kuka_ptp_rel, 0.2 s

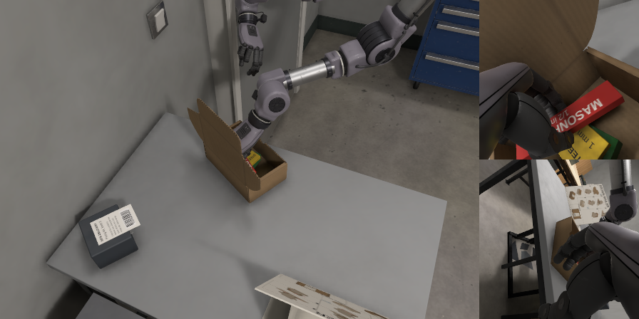R joints 7 -2 94 49 -83 -106, 480 -106 117, 44 23 -87, -18 97 17, 58, tips 15 11 124, 24 83 125, 5 83 125, -11 40 66, -27 38 60. L joints 22 -8 59 -18 -45 17, 607 214 66, 0 0 -100, -99 -15 0, 24, tips 15 -27 124, 22 -66 125, 5 -66 125, -12 -42 56, -28 -39 51. Torso joints 690. Base. Camera 785 962 1012, -14 -61 -78, -96 29 -5

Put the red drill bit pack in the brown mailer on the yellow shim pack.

R: PTP_REL {A1 -0.05, A2 -0.06, A3 0.03, A4 -0.04, A5 0.00, A6 0.00}
R: GRIP(58.1)
L: PTP_REL {A1 0.12, A2 0.14, A3 -1.26, A4 -0.19, A5 1.09, A6 0.41}
L: GRIP(10.4)
L: SET_thumb({thumb_x -1.7, thumb_y 18.0, thumb_z 6.0})
L: SET_index({index_x 1.0, index_y -10.7, index_z 3.1})
L: SET_middle({middle_x 0.0, middle_y -9.6, middle_z 4.0})
L: SET_ring({ring_x -0.2, ring_y -1.4, ring_z -0.7})
L: SET_little({little_x -0.3, little_y -0.4, little_z -0.8})
